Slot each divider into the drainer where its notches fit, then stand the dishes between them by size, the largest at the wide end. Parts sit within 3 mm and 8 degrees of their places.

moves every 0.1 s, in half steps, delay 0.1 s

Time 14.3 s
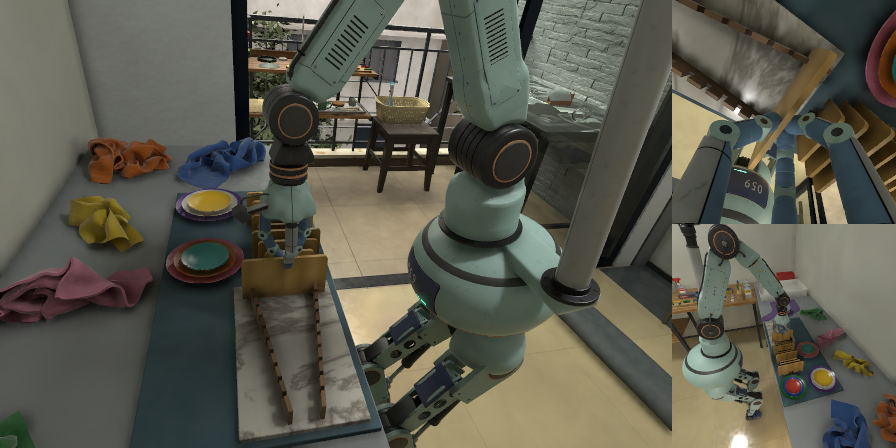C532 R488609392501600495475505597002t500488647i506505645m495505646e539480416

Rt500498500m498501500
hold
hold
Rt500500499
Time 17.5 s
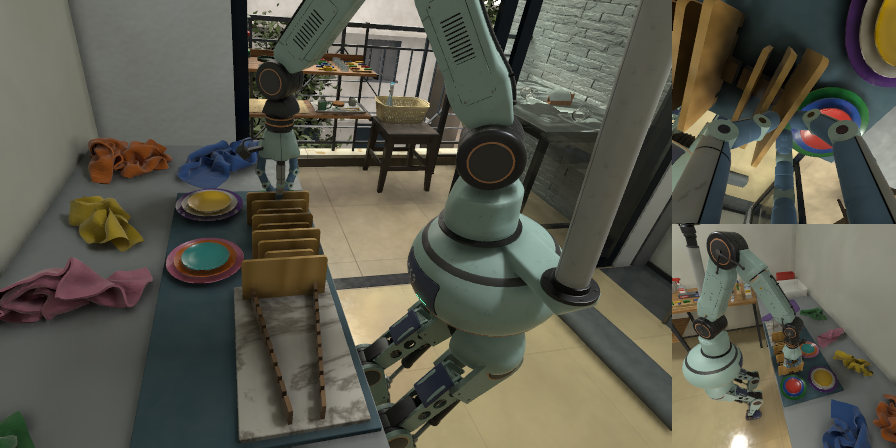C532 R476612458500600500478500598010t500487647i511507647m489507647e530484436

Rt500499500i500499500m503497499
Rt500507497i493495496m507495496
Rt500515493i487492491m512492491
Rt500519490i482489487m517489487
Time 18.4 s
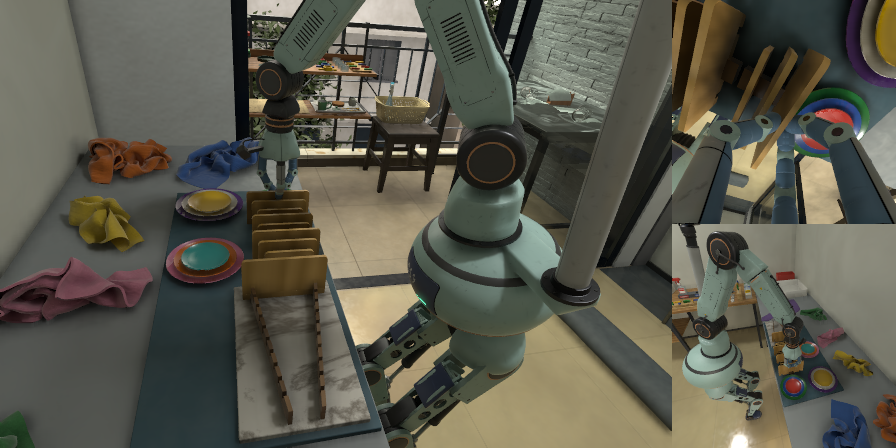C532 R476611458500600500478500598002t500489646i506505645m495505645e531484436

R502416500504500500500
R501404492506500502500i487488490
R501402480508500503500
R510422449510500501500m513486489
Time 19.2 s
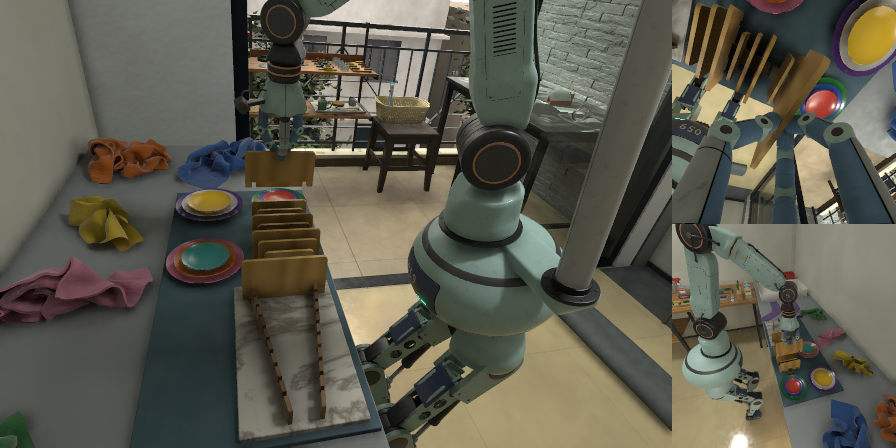C532 R479581442498599510477490597002t500488646i506505645m495505645e555473426

R518500395506500502500
R518502393506500502500
R518502393506500500500
R516502395506498500500
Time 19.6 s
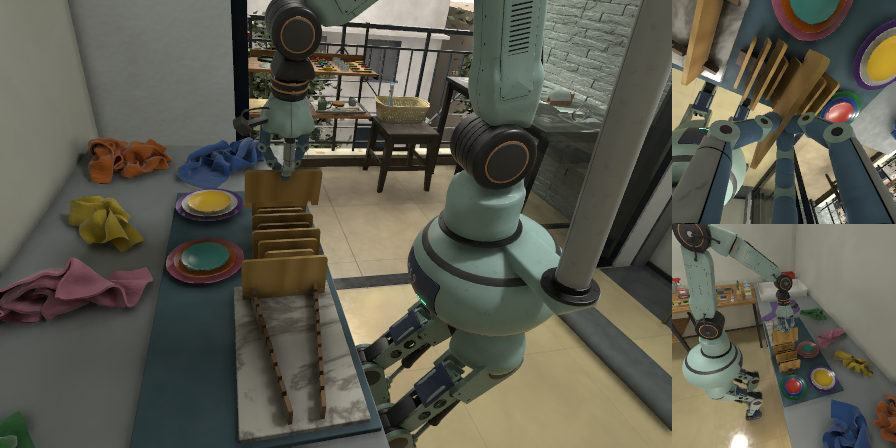C532 R483581422496599516477484596002t500488646i506505645m495505645e558473424

R516502395506498500500t500518490i489487491m511485490
R518504393506500500500
R518510395506500502500
R515528407506500500500
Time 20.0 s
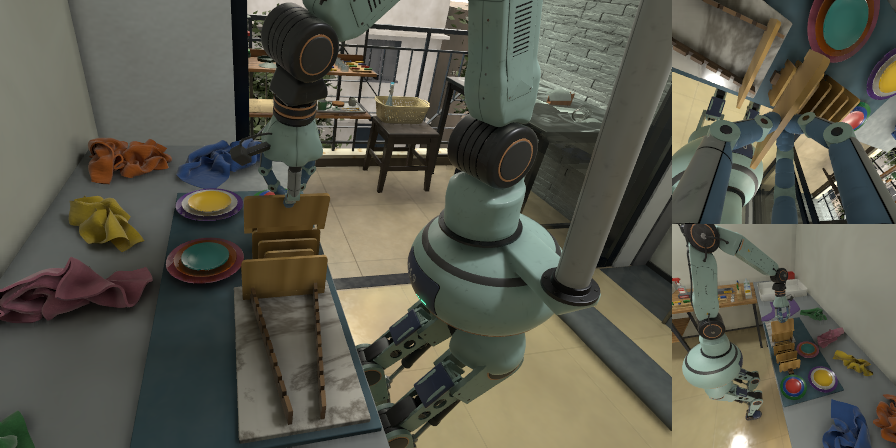C532 R488581395495597523477477594002t500488646i506504645m495504645e554474419

R512548421504500500500
R505566454
R503574486
R500564504
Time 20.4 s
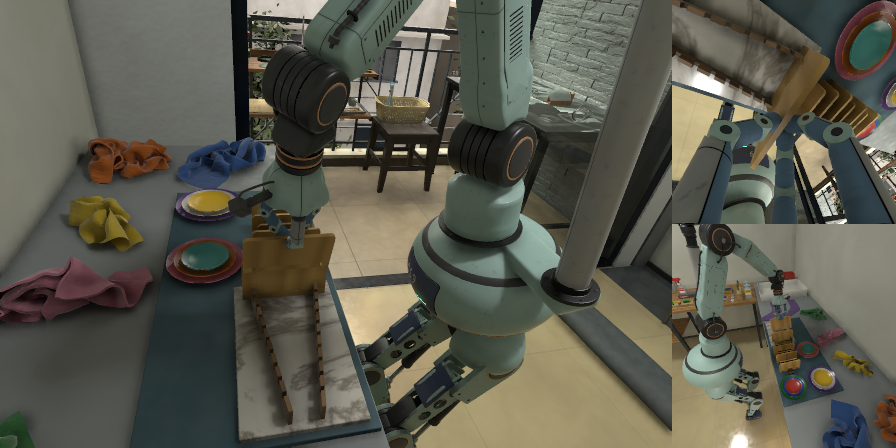C532 R490591379494596527477472593002t500488647i506504645m495504645e546478410

R500546506t500518489i490487491m510485490
R500526504
hold
hold
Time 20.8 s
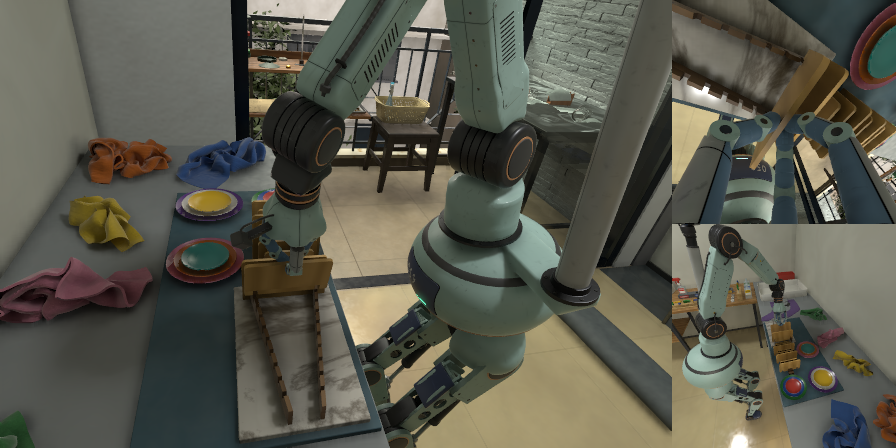C532 R490602380494596526477473594002t500488646i506504645m494504645e541481406

Rt500519489i491487492m509485491
hold
R500504502
R500508502502502500500
R498510502
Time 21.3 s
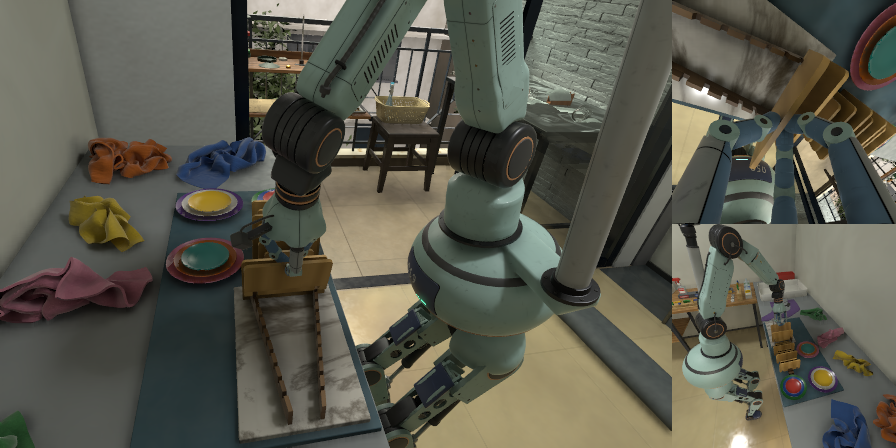C532 R490602380494596526477473594002t500488646i506504645m494504645e541481406

R498510502
R500510504t500517491i484490488m517489487
R500508504
R500508504
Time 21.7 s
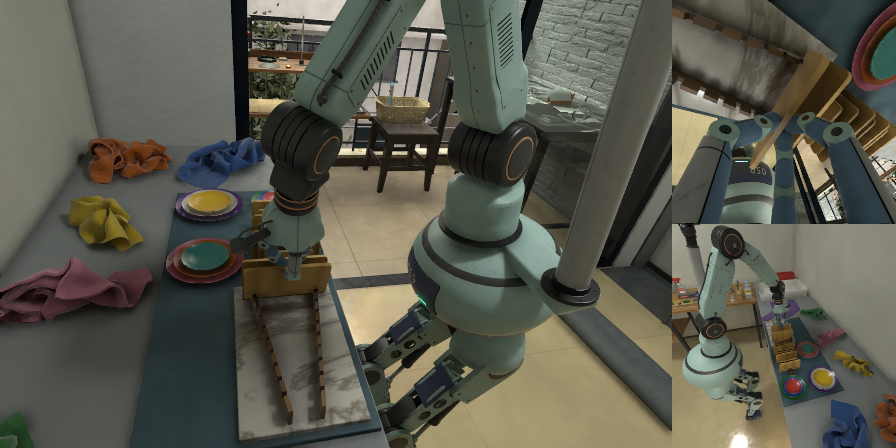C532 R490604380494596527478472594002t500488646i506504645m495504645e539482405

R500510502
hold
R500504496
R503502492
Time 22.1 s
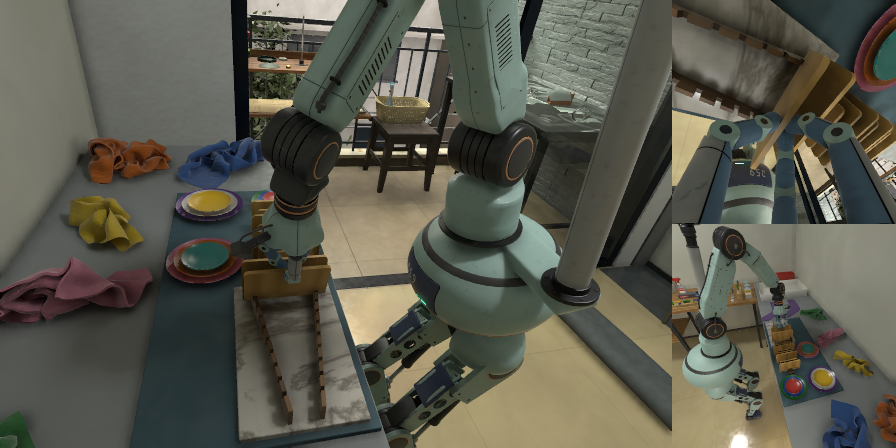C532 R490606381494596527478472594002t500488646i506505645m495505645e538483405

R503502492
R500502500494500500500
R497500510488500497500
R499498514486500497500
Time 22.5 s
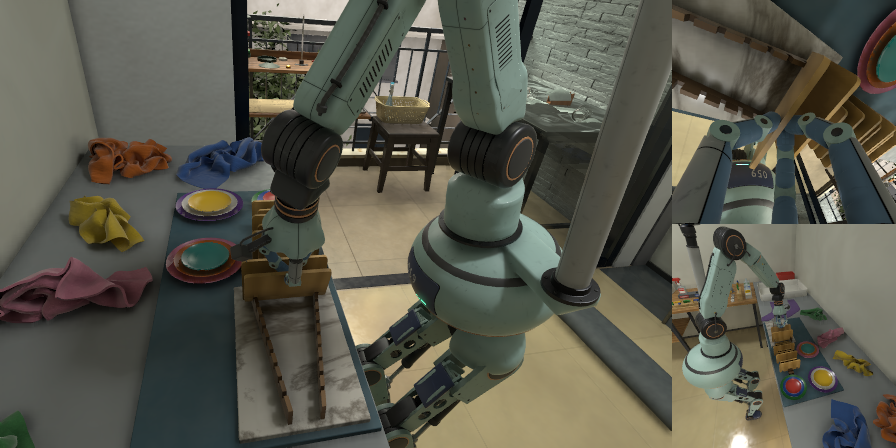C532 R490607380494596527478473594002t500488646i506505645m495505645e538483404

R497500512486500497500
R497500512486500497500
R497502512484500497500
R497502514484500497500
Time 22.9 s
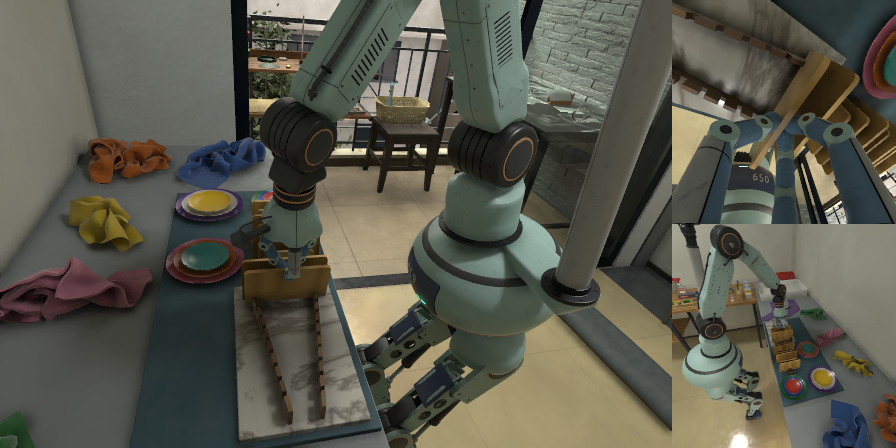C532 R490607382496599517477483596002t500488646i506505645m495505645e539481409

R499502514484500497500
R499502512484500497500i485490489
R497504512486500495500
R497506510486500497500
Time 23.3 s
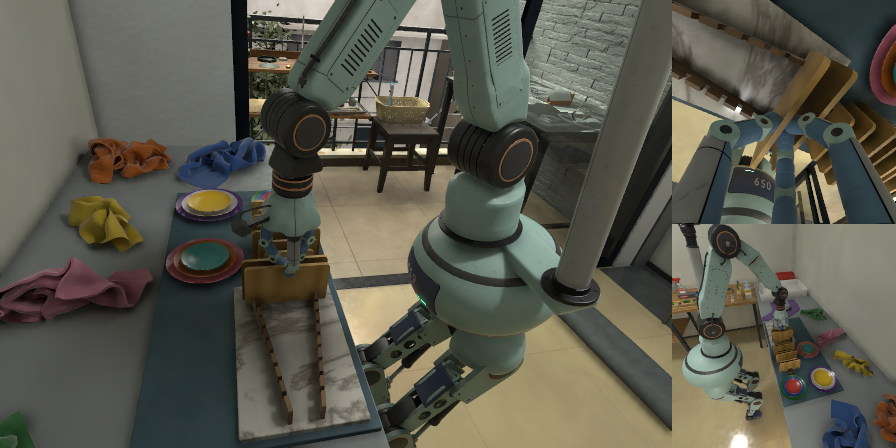C532 R489607385499600503477497597002t500488646i506505645m495505645e540480413

R498506506
R500508502t500513493i487492491m513491490
Rt500505498i495497497m505496497
R500504498t500499500i501500500m499500500
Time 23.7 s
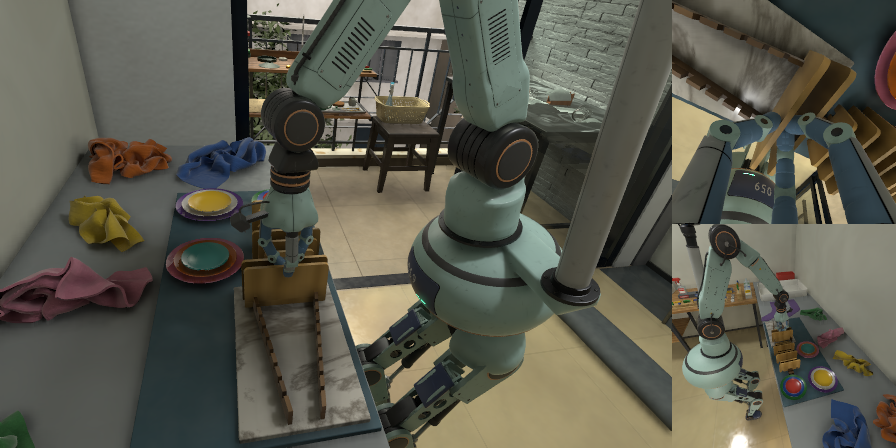C532 R489608386501600497477503597002t500488646i506505645m495505645e539480414

Rt500497500i503501500m498501500
R500500498i502501500
hold
hold
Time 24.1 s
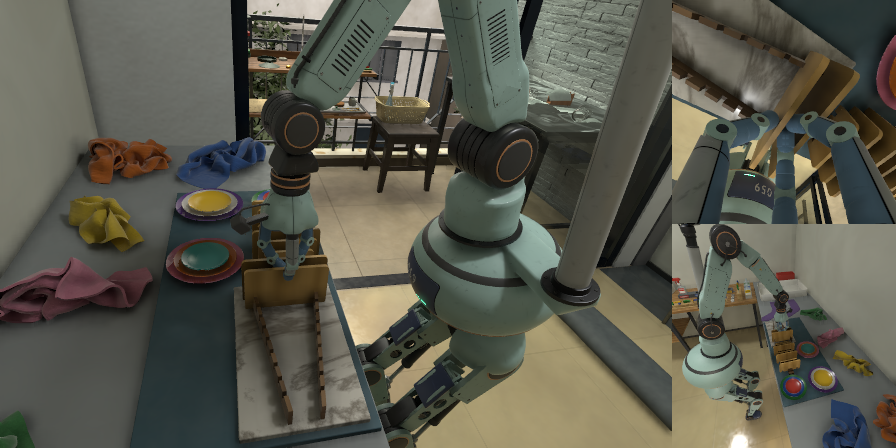C532 R489609386501600497477503597007t500485647i508506645m493506645e539480413

R500480502
R500460506t500498500i502501500m498501500
R498452524
R497458544t500499500i503501501m495502501
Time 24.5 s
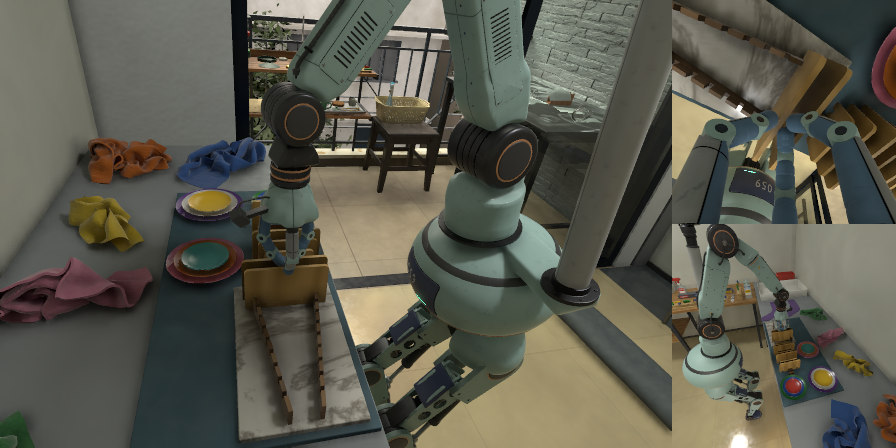C532 R489606386501600497477503597008t500485647i509506645m493506645e542479415

R493474568502502498500i503501501m495501501
R490490585i503501501m496501501
R489498591504500500500i503501501
R491502594m498500500
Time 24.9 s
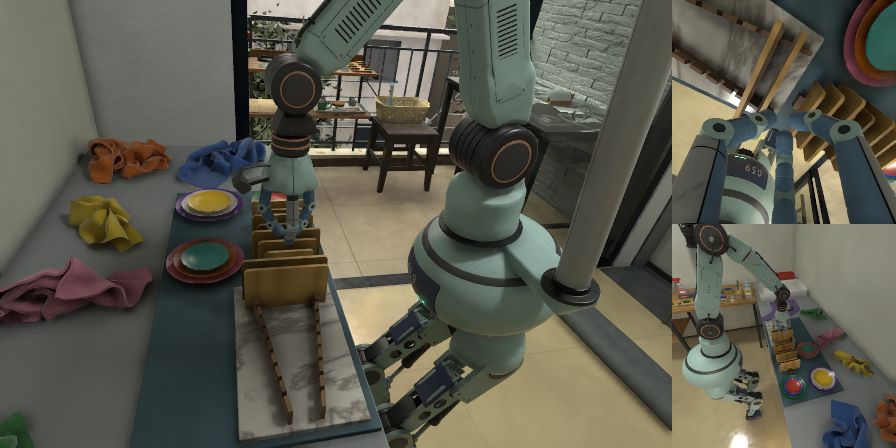C532 R487599400501600497478503597015t500483647i512508646m487508646e547476420

R492514586m499500500
R490526576504502500500
R495538544
R499544514
